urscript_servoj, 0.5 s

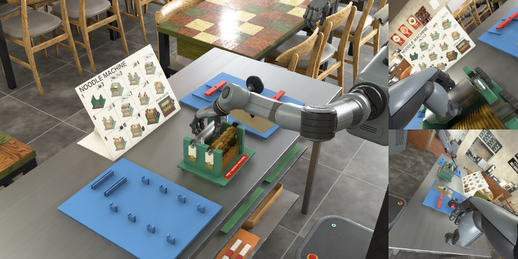R joints 121 110 -103 106 139 -80 -51, 469 -358 279, -1 -1 -100, 33 94 -1, 31, tips 17 23 123, 26 70 125, 6 70 125, -15 70 121. L joints 39 111 -51 128 68 -43 51, 532 387 117, 0 4 -100, -100 -4 0, 33, tips 17 -22 123, 26 -71 125, 6 -72 125, -15 -72 121. Torso joints 577. Base. Camera -263 1582 1172, 47 -66 -59, -81 -58 0
servoj([2.1122, 1.9159, -1.7992, 1.8510, 2.4284, -1.3902, -0.8948]) # right
rq_move(174) # right
set_thumb([0.017, 0.023, 0.123]) # right
set_index([0.026, 0.070, 0.125]) # right
set_middle([0.006, 0.070, 0.125]) # right
set_ring([-0.015, 0.070, 0.121]) # right
servoj([0.6887, 1.9341, -0.8985, 2.2298, 1.1823, -0.7464, 0.8981]) # left
rq_move(168) # left
set_thumb([0.017, -0.022, 0.123]) # left
set_index([0.026, -0.071, 0.125]) # left
set_middle([0.006, -0.072, 0.125]) # left
set_ring([-0.015, -0.072, 0.121]) # left
set_torso([0.577])
set_base([0.000, 0.000, 0.0000])

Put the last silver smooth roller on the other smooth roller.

servoj([2.1121, 1.9173, -1.7992, 1.8516, 2.4284, -1.3905, -0.8953]) # right
set_index([0.026, 0.071, 0.124]) # right
servoj([0.6867, 1.9334, -0.8985, 2.2322, 1.1743, -0.7483, 0.9040]) # left
rq_move(156) # left
set_thumb([0.017, -0.020, 0.123]) # left
set_index([0.026, -0.074, 0.125]) # left
set_middle([0.006, -0.074, 0.125]) # left
set_ring([-0.015, -0.075, 0.121]) # left
set_base([0.000, 0.000, 0.0003])
